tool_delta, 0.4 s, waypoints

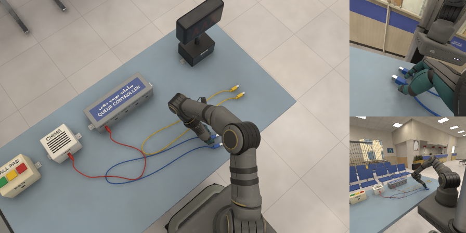R 145 1162 344, 45 89 8, 34 -9 -94, 12, tips 13 22 104, 13 56 105, 5 37 63. Base. Camera 1183, 0 94 35, 100 0 0

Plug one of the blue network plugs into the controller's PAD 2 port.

R500500508500500500497t500503500i500498500m499500499
